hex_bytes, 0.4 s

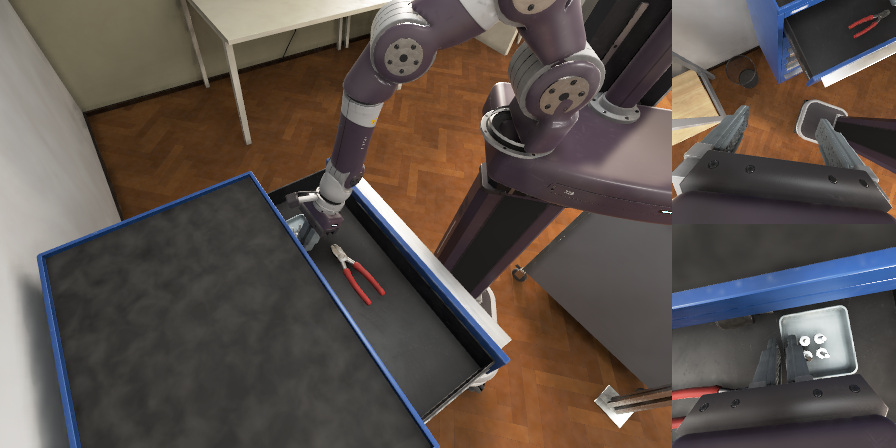R -41 700 442, -38 89 -25, -55 0 83, 14. L 492 430 67, -43 90 -1, 5 3 100, 94. Camera 724, 4 81 58, 100 -5 0

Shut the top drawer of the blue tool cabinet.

7E880272E800800800DAD800800800800800800000
